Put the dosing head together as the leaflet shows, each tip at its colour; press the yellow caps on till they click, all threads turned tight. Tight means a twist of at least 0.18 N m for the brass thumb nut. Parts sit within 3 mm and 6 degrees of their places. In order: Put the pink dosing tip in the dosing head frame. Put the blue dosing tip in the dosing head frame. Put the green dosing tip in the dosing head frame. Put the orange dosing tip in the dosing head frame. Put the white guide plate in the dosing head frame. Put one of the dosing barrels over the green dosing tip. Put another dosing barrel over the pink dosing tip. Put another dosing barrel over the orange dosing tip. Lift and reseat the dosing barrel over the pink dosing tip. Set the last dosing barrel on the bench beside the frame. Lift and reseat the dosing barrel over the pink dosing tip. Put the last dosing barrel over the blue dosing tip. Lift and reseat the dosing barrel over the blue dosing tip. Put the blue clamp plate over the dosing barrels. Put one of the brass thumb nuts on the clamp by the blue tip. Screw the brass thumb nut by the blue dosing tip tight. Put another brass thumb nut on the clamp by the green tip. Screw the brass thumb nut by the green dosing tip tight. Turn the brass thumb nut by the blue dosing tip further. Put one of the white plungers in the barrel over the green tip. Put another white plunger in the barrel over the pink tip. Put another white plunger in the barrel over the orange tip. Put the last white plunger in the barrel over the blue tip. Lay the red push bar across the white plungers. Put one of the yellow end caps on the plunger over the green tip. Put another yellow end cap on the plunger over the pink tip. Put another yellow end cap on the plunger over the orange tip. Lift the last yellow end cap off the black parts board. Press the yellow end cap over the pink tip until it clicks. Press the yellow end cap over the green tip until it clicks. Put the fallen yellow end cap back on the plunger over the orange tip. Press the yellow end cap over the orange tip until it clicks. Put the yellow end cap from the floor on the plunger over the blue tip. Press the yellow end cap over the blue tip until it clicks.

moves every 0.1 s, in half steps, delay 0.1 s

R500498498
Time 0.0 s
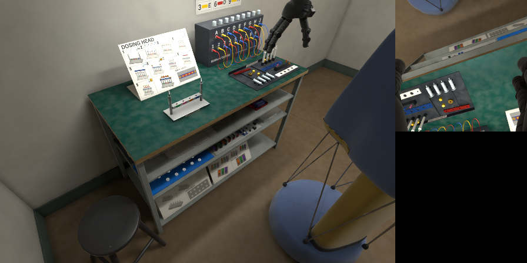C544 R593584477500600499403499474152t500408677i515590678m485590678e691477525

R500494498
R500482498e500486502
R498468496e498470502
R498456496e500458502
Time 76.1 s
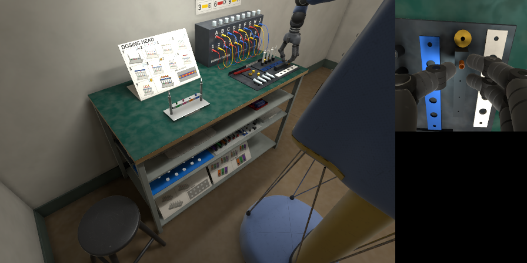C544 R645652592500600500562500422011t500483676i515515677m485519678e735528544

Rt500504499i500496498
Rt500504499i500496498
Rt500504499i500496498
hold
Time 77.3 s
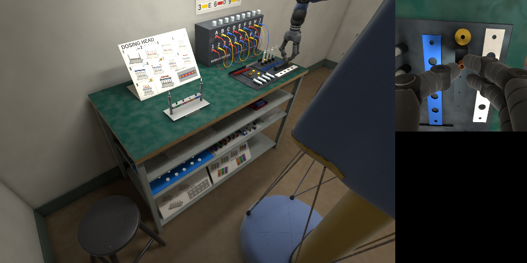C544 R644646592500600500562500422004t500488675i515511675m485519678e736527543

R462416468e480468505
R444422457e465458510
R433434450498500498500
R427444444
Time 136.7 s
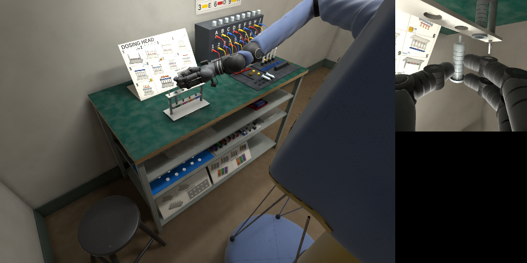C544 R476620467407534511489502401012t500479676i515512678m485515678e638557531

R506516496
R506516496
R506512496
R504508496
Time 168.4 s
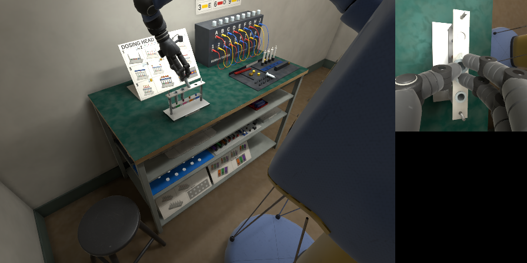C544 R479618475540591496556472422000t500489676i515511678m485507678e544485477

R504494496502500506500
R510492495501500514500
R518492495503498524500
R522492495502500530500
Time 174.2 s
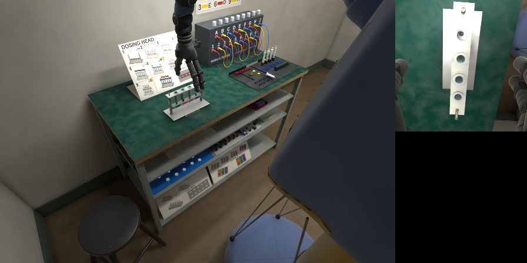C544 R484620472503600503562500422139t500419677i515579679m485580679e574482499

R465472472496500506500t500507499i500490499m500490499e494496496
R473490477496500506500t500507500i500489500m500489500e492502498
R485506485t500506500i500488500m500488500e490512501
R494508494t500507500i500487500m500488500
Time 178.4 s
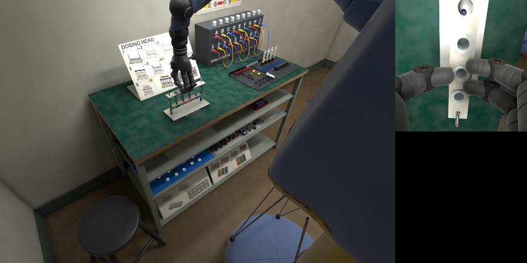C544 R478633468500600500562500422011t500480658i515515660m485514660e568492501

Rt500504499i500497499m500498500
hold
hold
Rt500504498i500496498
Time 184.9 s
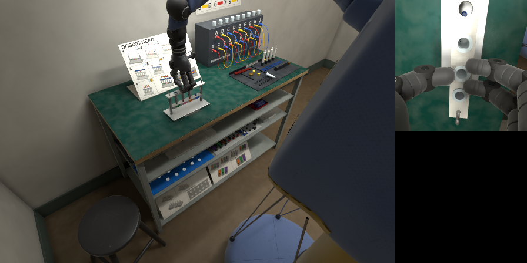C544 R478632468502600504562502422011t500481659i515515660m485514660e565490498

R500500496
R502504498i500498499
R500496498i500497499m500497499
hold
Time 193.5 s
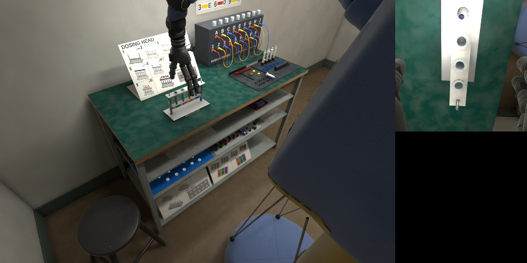C544 R480622468504600501560499420150t500413677i515585679m485585678e571484498

R572484544502518498500t500509499i500490499m500489499
R583492551502522498500t500507500i500490500m500489500e576498538
R587498555502526498500t500506500i500489500m500488500e580502538
R587502555502528498500t500506500i500489500m500488500e582508539
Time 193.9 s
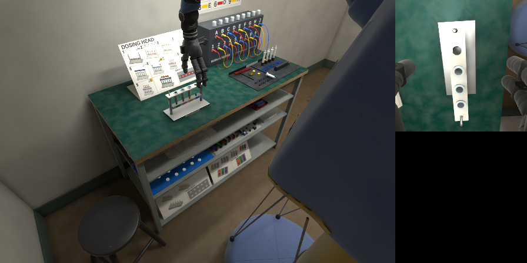C544 R496619479504600502548500412123t500425677i515571678m485570678e589483506

R587506553504528498500t500507500i500489500m500488500e580510534
R587508553504530498500t500507500i500489500m500488500e580512532
R587508555504532498500t500508500i500489500m500488500e582516531
R585510555504532498500t500509500i500489500m500488500e584524531
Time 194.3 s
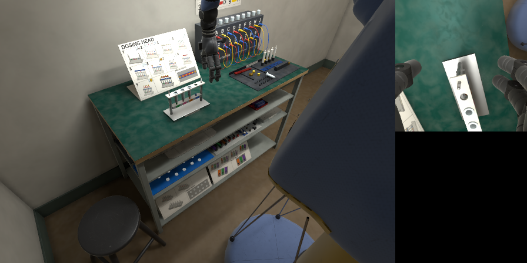C544 R516621492505600503527502404101t500433677i515558678m485555678e608485514

R587512555504534498500t500509500i500488500m500488500e592552541
R587512553504534498500t500509499i500488500m500488500e592552537
R585514555506534498500t500509500i500488500m500488500e587532523
R585514553506536498500t500509500i500488500m500488500e583526515
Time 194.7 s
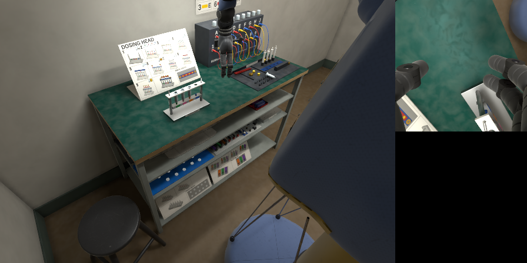C544 R536625505506600504501504400076t500444677i515544678m485541678e629493521

R585514551504536498500t500512500i500488500m500488500e585528513
R585514553504534500500t500512500i500487500m500488500e586528509
R585516555506534500500t500512500i500487500m500494500e586526505
R585516553506534498500t500512500i500494500m500495500
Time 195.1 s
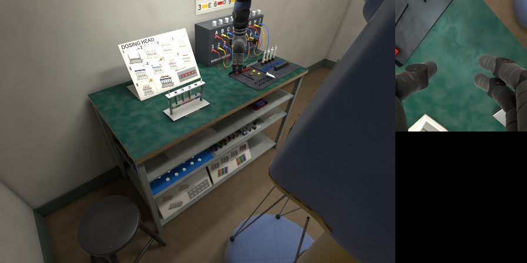C544 R555629518507600505473507404048t500457677i515529678m485527678e649499522

R585518553506534498500t500513500i500495500m500496500
R585518553506532500500t500513500e582532496
R585518555506532500500t500505499i500494499m500496499
R585518553506530500500t500516494i500485495m500486495
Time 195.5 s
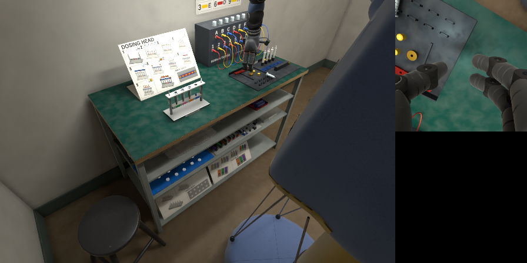C544 R575633530509599507450510414028t500473677i515523678m485523678e668506521

R585522553506528498500t500505499i500497499m500497499e575536490
R583524553504526498500t500513496i500493497m500492497e569532488
R581524553504526500500t500495503i500508503m500508503e569538486
R579526548506522500500i500507502e565540486
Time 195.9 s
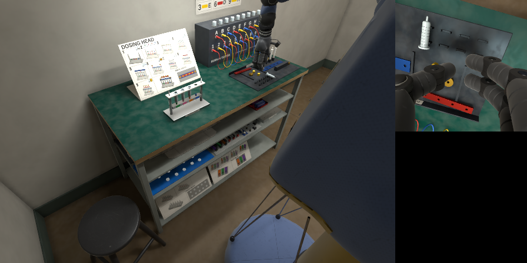C544 R594639543510599507432512427009t500483674i515515676m485515675e685514518

R572526544506518500500e559548487
R547526529504512500500e538552494
R525526515502508498500m500501500e516538501
R508514502
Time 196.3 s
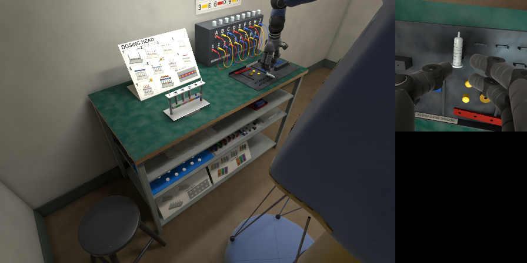C544 R607646552510599508424513437023t500476677i515522678m485522678e695523517

hold
hold
hold
R502516498
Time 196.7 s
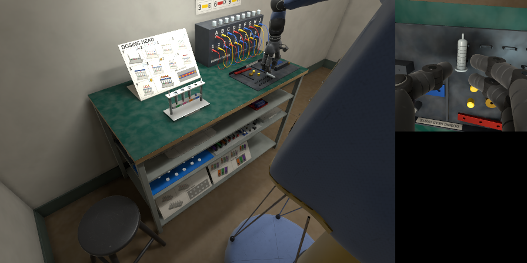C544 R608647552511599508423514438023t500476677i515522678m485522678e695523517

R502536498502498502500e500528504
R500538498e504540504
R500530498
R500520498500500500500
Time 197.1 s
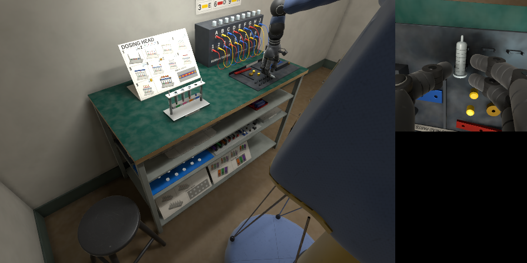C544 R608654552511599509424514437023t500476677i515522678m485522678e695529518

R500510496
hold
R500498496
hold
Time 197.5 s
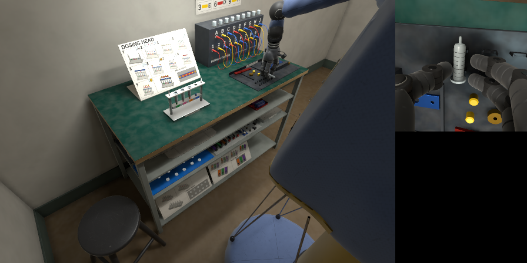C544 R608657552511599509424514437023t500476677i515522678m485522678e694529518

hold
Rt500505500i500495500m500496500
hold
Rt500501500i500495500m500495500
Rt500499500i500495500m500495500
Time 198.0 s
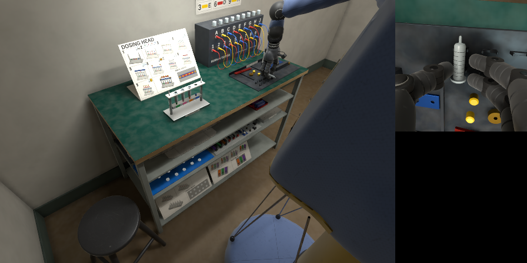C544 R608657552511599509424514437017t500479677i515518678m485519678e694529518

Ri500495500m500495500
Ri500495500m500501500
Ri500495500
Rt500503499i500499499m500497499
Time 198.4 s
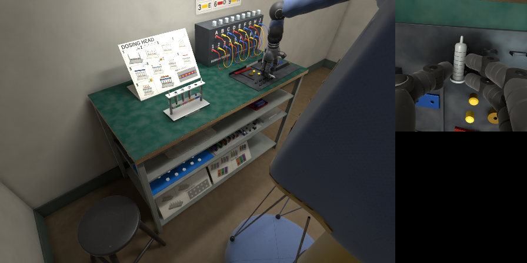C544 R608657552511599509424514437016t500477677i515514678m485517678e694529518

Rt500507497i500497498m500494498
Rt500511496i500495497m500491497
R500492498i500494497
R500484498i500494498
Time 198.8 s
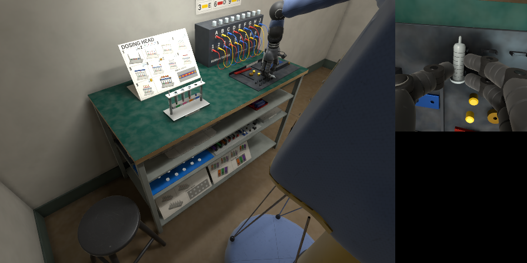C544 R608657552511599509424514437012t500480676i515513677m485516678e694529518

R492472494500498502500m500492498
R479458485500496506500
R457450472499494510500
R436448458501490514500
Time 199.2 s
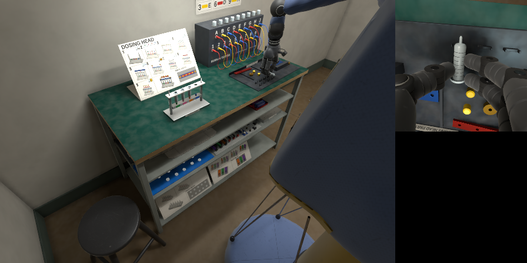C544 R605650550507599509425512435012t500480676i515513678m485516678e696528517

R421450452501486518500e500490498
R417454449501484522500e504492496
R417456449501484526500e512498493
R415458447502484528500e518516493
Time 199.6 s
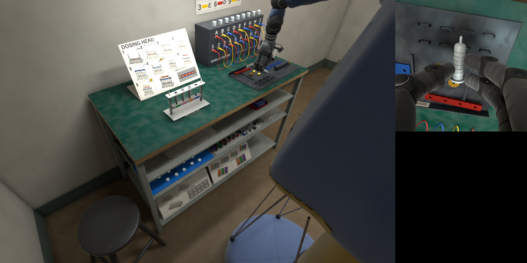C544 R587640540492599510431502428012t500480676i515513678m485516678e696525516

R417460445502482528500e518532495
R417462447504480528500e520526495
R415462447506480530500e520516493
R415462447506480532500e516518493
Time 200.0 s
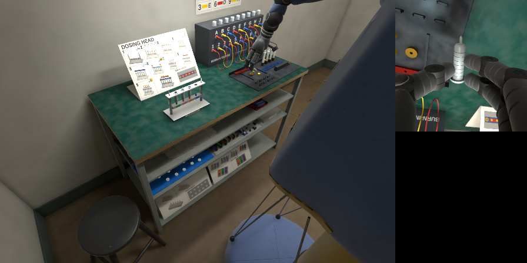C544 R567632529471595511442492419012t500480676i515513678m485516678e698528516

R417464447508482532500e514520495
R417466447508482532500e510518497
R419468447510482533500e510518497
R417468447512482533500e504520500
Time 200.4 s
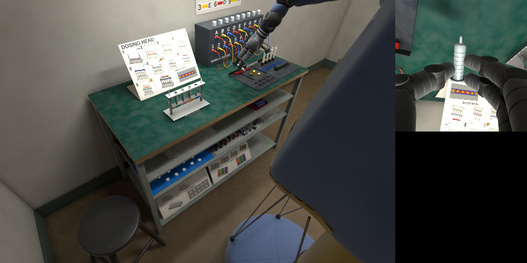C544 R548624518449585512457486411012t500480676i515513678m485516678e698530516

R417470445512482531500e494520506
R415470445512484531500m500492497e487522509
R415472443514484533500e479524511
R413474443514486533500e471524514
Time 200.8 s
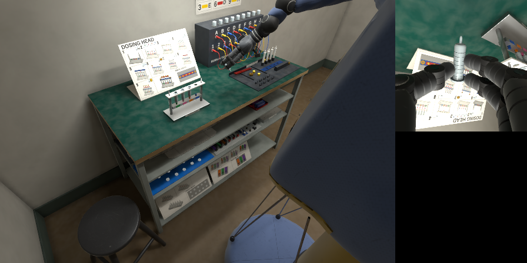C544 R529617506430571512472488405012t500480676i515513678m485516678e692533519

R413476443514488531500e463526518
R411478441514488529500e451530521
R411482441515488527500e443538523
R411486439515490527500e431542524
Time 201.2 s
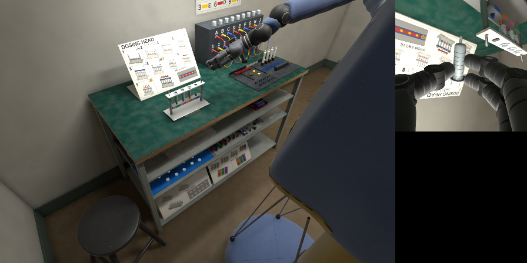C544 R509612494416554511483493402012t500480676i515513678m485516678e678537525

R417496439515494525500e425550524
R427514442513494521500e423564522
R450530453509496517500
R485538475505498512500
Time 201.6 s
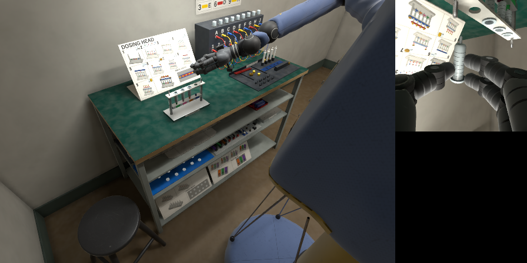C544 R492613481409539511488501401012t500480676i515513678m485516678e661548529

R507530490
R508514496t500508498m500491497
hold
hold
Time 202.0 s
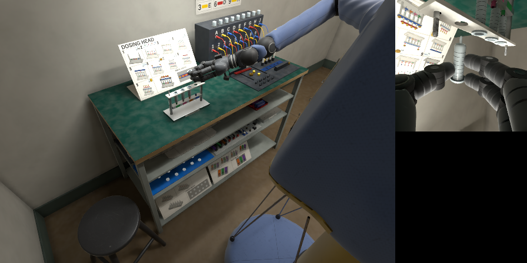C544 R492618479407535511489502401012t500479676i515513678m485515678e661554529

hold
hold
R500504500502498504500e508506498
R500512500504498506500
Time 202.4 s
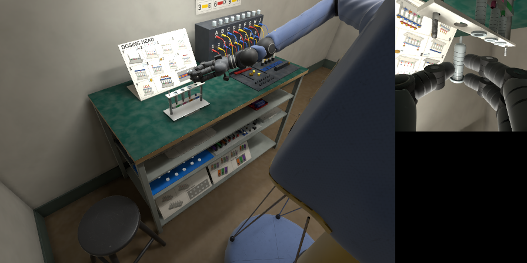C544 R492618479407535511489502401012t500479677i515512678m485515678e661554529

R504514500
R506516498
R508516496
R508516496
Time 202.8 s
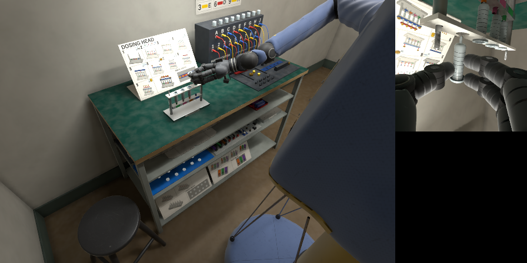C544 R493622480406533511490503401012t500479677i515512678m485515678e663558529

R506512496
R504508496
R502508496
R500504498t500507498i500495499
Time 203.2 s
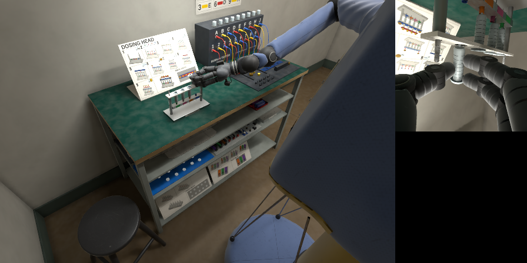C544 R494625480406533511490503401001t500485675i515508676m485509676e663560528

Ri500496499m500497499
Rt500499503i500500503m500500503
R500496496t500499503i500501503
Rt500500502i500501502m500500502
